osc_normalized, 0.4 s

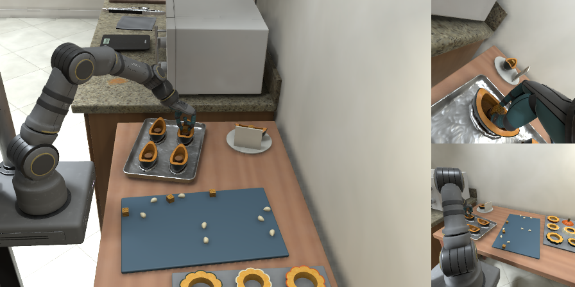R 471 297 910, 0 0 -100, 98 -18 0, 7, tips 13 24 104, 13 50 105, 6 37 57. Base. Camera 412 -975 1746, 10 81 -58, 99 -9 5

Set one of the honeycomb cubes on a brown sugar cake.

[0.009, -0.008, -0.010, 0.000, 0.000, 0.000, 0.90, -0.004, -0.023, 0.006, -0.002, 0.018, 0.008, 0.000, 0.000, 0.000, 0.000, 0.000, 0.000]
